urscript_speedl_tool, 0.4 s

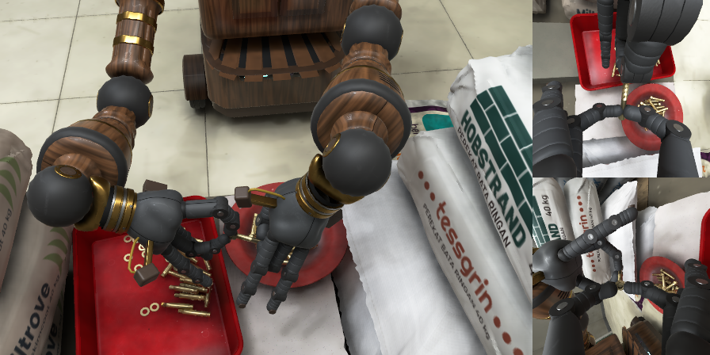R -51 626 408, 88 47 5, -47 88 -6, 7, tips 0 -14 129, 23 91 138, 0 11 130, -23 90 139. L -14 650 409, -48 87 9, 0 -10 100, 0, tips 0 11 128, 23 -88 141, 0 -6 129, -23 -88 141. Camera 992, 0 77 64, 100 1 0

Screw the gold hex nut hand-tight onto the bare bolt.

speedl(in_tool([-0.004, -0.003, 0.002, 0.02, 0.00, 1.93]), a=5) # right
rq_move(255) # right
set_thumb([0.000, 0.000, 0.000]) # right
set_index([0.000, -0.020, 0.009]) # right
set_middle([0.000, 0.000, 0.000]) # right
set_ring([0.000, -0.014, 0.010]) # right
speedl(in_tool([0.000, 0.000, 0.000, 0.00, 0.00, 0.00]), a=5) # left
rq_move(255) # left
set_thumb([0.000, 0.000, 0.000]) # left
set_index([0.000, 0.000, 0.000]) # left
set_middle([0.000, 0.000, 0.000]) # left
set_ring([0.000, 0.000, 0.000]) # left
